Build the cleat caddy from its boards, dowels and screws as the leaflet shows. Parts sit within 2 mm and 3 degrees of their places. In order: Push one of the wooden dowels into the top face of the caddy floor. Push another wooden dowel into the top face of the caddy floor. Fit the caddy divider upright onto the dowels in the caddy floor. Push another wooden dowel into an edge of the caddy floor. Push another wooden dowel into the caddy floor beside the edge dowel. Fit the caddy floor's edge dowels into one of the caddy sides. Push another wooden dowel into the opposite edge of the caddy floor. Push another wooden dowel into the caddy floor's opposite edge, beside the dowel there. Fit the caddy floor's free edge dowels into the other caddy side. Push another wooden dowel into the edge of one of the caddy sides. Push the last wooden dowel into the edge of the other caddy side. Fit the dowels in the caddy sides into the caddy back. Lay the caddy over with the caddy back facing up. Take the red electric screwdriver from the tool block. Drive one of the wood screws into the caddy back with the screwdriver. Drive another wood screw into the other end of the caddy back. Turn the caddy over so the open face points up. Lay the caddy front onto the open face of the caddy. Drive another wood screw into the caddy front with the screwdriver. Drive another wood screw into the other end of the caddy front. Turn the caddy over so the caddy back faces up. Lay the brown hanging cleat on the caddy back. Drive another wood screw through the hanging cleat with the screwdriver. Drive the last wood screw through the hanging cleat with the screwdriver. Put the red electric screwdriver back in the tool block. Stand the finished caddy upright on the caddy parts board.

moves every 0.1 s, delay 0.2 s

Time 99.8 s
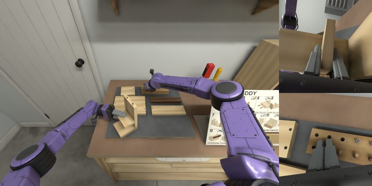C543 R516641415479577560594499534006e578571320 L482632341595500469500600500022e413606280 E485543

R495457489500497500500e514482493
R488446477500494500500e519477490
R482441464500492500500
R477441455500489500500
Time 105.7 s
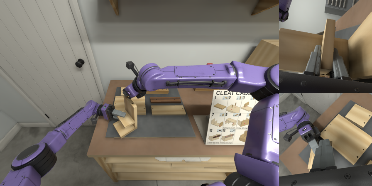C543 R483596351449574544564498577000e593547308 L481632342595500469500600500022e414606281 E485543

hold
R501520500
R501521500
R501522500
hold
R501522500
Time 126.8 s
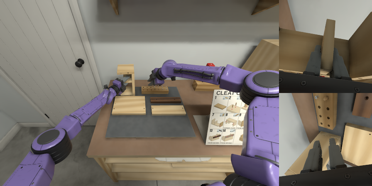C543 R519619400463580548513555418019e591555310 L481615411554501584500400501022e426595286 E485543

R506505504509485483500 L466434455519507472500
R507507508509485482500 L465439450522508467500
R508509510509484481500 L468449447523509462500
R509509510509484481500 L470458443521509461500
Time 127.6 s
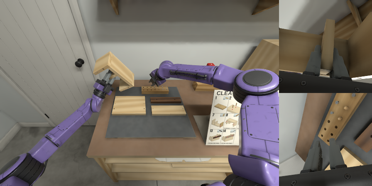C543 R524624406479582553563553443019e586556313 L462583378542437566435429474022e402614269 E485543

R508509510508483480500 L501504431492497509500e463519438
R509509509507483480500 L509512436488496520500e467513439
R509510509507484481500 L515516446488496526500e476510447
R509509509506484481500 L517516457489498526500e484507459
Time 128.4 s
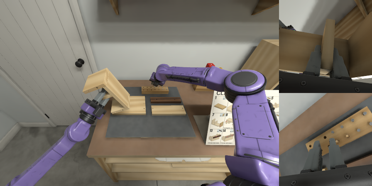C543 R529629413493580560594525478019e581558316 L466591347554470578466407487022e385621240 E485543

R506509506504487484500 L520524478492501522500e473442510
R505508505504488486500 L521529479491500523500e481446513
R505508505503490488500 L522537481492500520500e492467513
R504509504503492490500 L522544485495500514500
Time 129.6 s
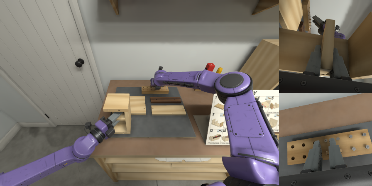C543 R532636416500577564600500500019e577561318 L478616337561500580500400500022e377604245 E485543

R500500500
hold
L500499500
L500501500501500499500
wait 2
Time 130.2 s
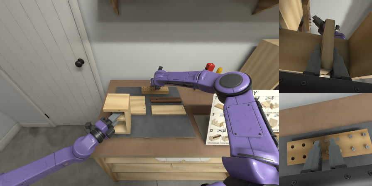C543 R532636416500577564600500500019e577561318 L478616337561500580500400500022e377605245 E485543

hold
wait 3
R500499499
R500498497
R501497496
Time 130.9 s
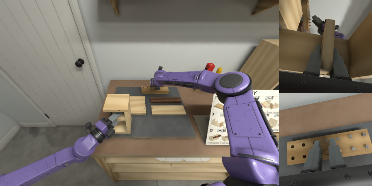C543 R532636416500577564600500500019e577561319 L478616337561499580500400499022e377606244 E485543

R501497496
R500497497
hold
hold
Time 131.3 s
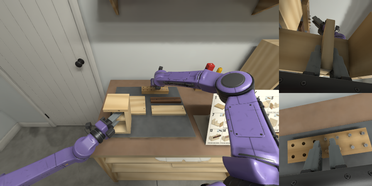C543 R532635415500577564600500500019e578560318 L478616337561499580500400499022e377606244 E485543

hold
L500499500
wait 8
L500500500500500500514
hold
hold
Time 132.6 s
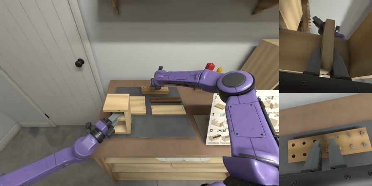C543 R532635415500577564600500500019e578559318 L478616337561499580500400499022e377605244 E485543

hold
hold
hold
L497500495
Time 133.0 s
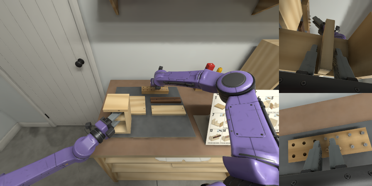C543 R532635415500577564600500500019e578559318 L478616337561499580500400499036e377605244 E485543

L489499485
L479498473501499501500
L468497461504499504500
L464495458512498511500
L467496467523496521500
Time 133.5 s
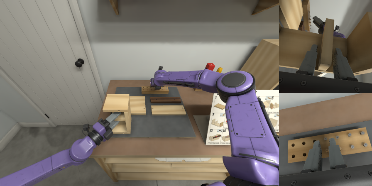C543 R532635415500577564600500500019e578559318 L474616332560499580500400499036e373603236 E485543

L474495479533494531500
L481496490539493536500
L485496496542493539500
L488496500543494539500e501503497
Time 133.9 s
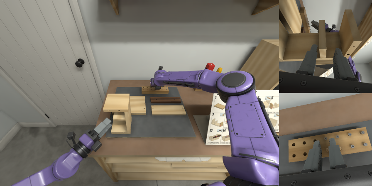C543 R532635415500577564600500500019e578559318 L464615322557493582524406475036e370598225 E485543

L490496501544495539500
L492497503544496538500
L494498505544497538500
L496499506544498538500
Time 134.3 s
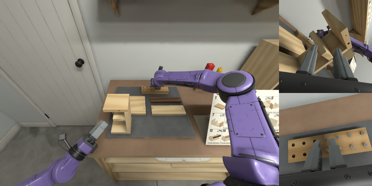C543 R532635415500577564600500500019e578559318 L460613322558479579560445441036e370599224 E485543

L498499508544499537500
L500500508544500537500
L502500510543502536500
L503501511543503536500
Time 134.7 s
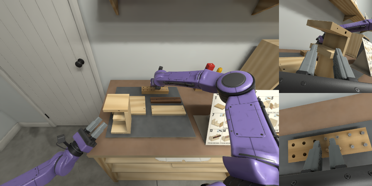C543 R532635415500577564600500500019e578559318 L458613325569468565571514431036e371600229 E485543

L505502512542504535500
L506503512542506535500
L508504513541507535500
L509505515540509535500
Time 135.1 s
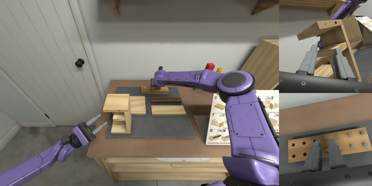C543 R532635415500577564600500500019e578559318 L459614328582470549556562446036e372598237 E485543

L511506516537510533500
L511506516533510530500e509489530
L513505516528509526500e510491528
L515504517520507519500
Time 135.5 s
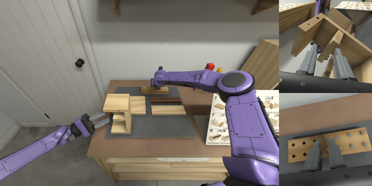C543 R532635415500577564600500500019e578559318 L462615332594485530522595478036e375595247 E485543

L516502515513505512500
L512501511
hold
hold
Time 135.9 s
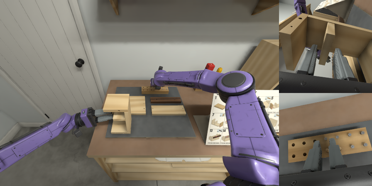C543 R532635415500577564600500500019e578559318 L467616337598499521502600499036e378593254 E485543

L500500500
hold
hold
hold
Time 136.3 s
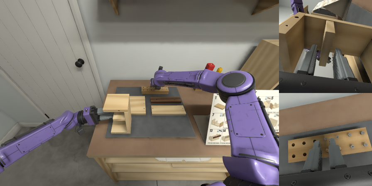C543 R532635415500577564600500500019e578559318 L468617338598500520500600500036e378593255 E485543

hold
hold
L500501500
hold
hold
L500500500
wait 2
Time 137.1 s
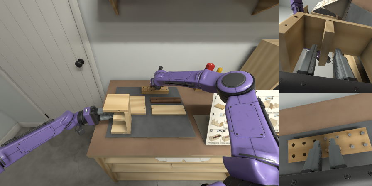C543 R532635415500577564600500500019e578559318 L468617338598500520500600500036e378593255 E485543

L508499501500500501500
L518499503
L527499505
L531499506
L527500506
L520500504
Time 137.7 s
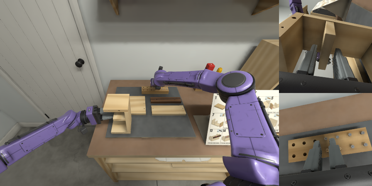C543 R532635415500577564600500500019e578559318 L473617339598500520500600500036e381594258 E485543

L512500503
L506500501
hold
hold
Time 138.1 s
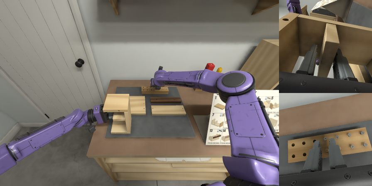C543 R532635415500577564600500500019e578559318 L480616341598500520500600500036e383594261 E485543

L500500500500499500464
hold
hold
hold
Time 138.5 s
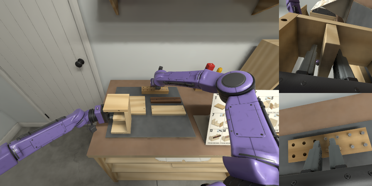C543 R532635415500577564600500500019e578559318 L480617341598500521500600500022e383594261 E485543

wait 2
L500484500
L497470498501501501500
L484461491506507504500
L469463483514514508500
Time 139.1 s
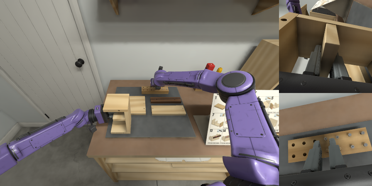C543 R532635414500577564600500500019e578559318 L480614341598501521499600500022e382592260 E485543

L462472478523521513500
L463480478530526517500
L470489480534529520500
L476495483536530522500e508483513
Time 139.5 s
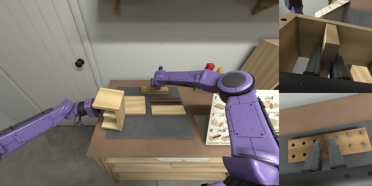C543 R532635415500577564600500500019e578559318 L470604335599511504489597521022e379584259 E485543

L481500485537530523500e508483513
L484503488538529523500
L486505490539527524500
L488506492539526524500
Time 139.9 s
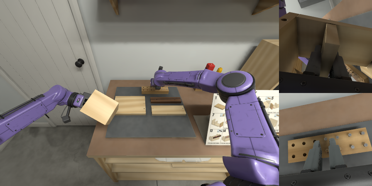C543 R532635415500577564600500500019e578559318 L463603330591538482481576562022e381578262 E485543

L492507494539525525500
L494508496539524526500
L496509499539522526500e500485498
L498510500538521527500
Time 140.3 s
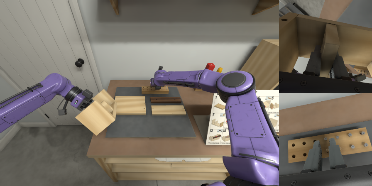C543 R532635415500577564600500500019e578559318 L460606328571568482487537592022e382571263 E485543

L500510502537520527500
L502509503537520528500
L505510504536520529500e502490500
L507509505536520529500
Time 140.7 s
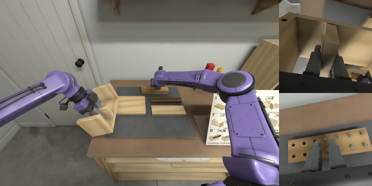C543 R532635415500577564600500500019e578559318 L460610328544590502505495600022e382566262 E485543

L509510506535520530500
L511509507535519530500
L513510507534519531500e514492514
L516509508534520532500e518496519
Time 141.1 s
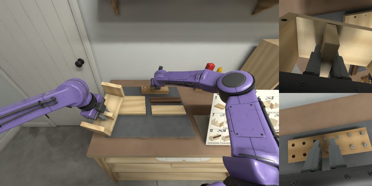C543 R532635415500577564600500500019e578559318 L462614331517593532533464587022e384563263 E485543

L518510508533520533500
L521510509532521533500
L523510509532521534500e533500529
L527510509531522535500e538504531
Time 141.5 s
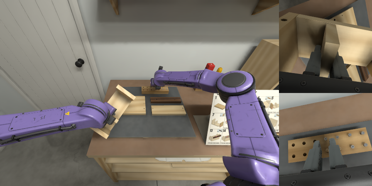C543 R532635415500577564600500500019e578559318 L467618334497578563565454561022e391562270 E485543

L532513509531522535500
L538515510530523535500
L543518511529524535500e557514532
L547521511527523534500e559517529
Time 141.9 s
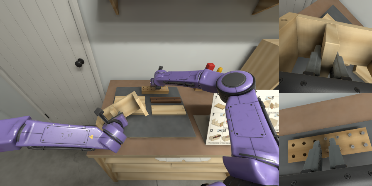C543 R532635415500577564600500500019e578559318 L476622337490549586591470528022e404563280 E485543

L546527510521518526500e557523524
L542534509514512517500e550528518
L530536506e538529512
L517535503504503503500e523527507
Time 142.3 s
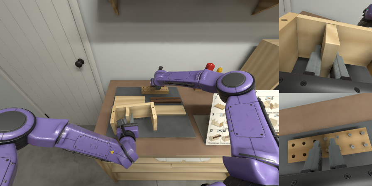C543 R532635415500577564600500500019e578559318 L490630341498524597600497502022e422569288 E485543

L506524500e512518504
hold
L499505499500500500500
hold
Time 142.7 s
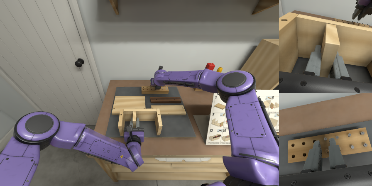C543 R532636415500577564600500500019e578560318 L494640341500521598600500500022e428577290 E485543

hold
hold
hold
L500498499501500499500
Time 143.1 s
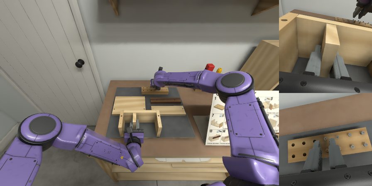C543 R532636415500577564600500500019e578560318 L494641341500522598600500500022e428577290 E485543

R500498499
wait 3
L500500500
L500502500
hold
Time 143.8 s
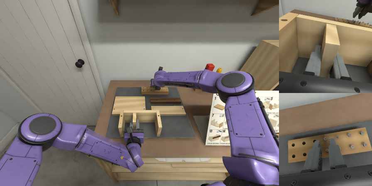C543 R532636414500577564600500500019e578560318 L494641341501521598600500499022e428577290 E485543

hold
hold
R500508499
R499516499
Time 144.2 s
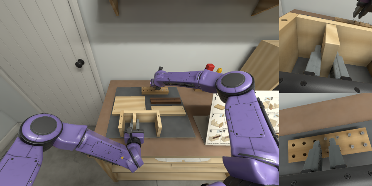C543 R532636415500577564600500500019e578560318 L494642342501521598600500499022e428578290 E485543

R500519500
R500516500
hold
hold
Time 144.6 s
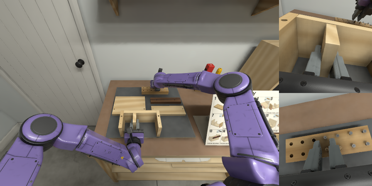C543 R532640415500577564600500500019e577562319 L494642342501521598600500499022e428578290 E485543

hold
hold
R499500500500500500481
hold
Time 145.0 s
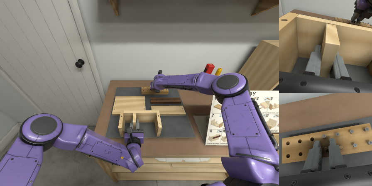C543 R532642415500577564600500500019e576562319 L494642342501521598600500500022e428578290 E485543

hold
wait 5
R500492499
R500479499
R503467490498505501500
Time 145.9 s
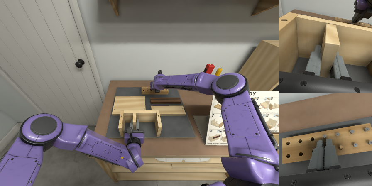C543 R532642415500577564600500500006e576562319 L494642342501521598600500500022e428578290 E485543

R507463473493513502500e513474489
R508465452489522502500e513468485
R507471434487528500500e508463483
R505476423489529498500e503461482
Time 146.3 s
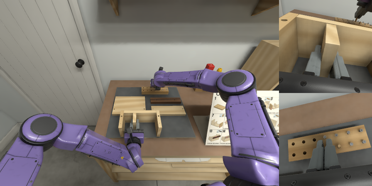C543 R533633410504579561600501493006e580555316 L494642342501521598600500500022e428578290 E485543

R503479418491526495500e499459480
R501481416495522494500e497459478
R499482416499518494500e494460476
R497483417503514495500e493460474
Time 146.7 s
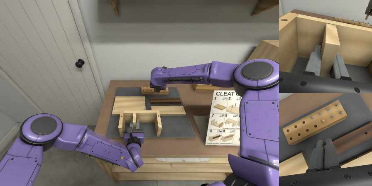C543 R534625387520585549594498465006e581542310 L494642342501521598600500499022e428578290 E485543

R494483419507510496500e490461472
R492486424509507497500e488463473
R490489431510503499500e485468474
R490496444508501500500e484476480
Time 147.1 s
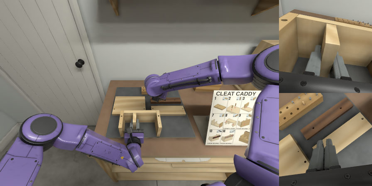C543 R532619361531582549587496452006e579530301 L494642342501521598600500499022e428578290 E485543

R491503459505500500500e485485489
R493507474
R496506486501500500500
hold
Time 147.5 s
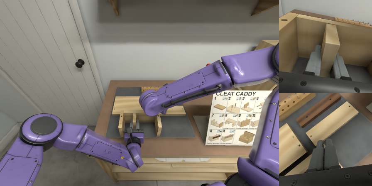C543 R529618344532577555587500450006e574523296 L494642342500521598600500500022e428578290 E485543

hold
hold
hold
hold
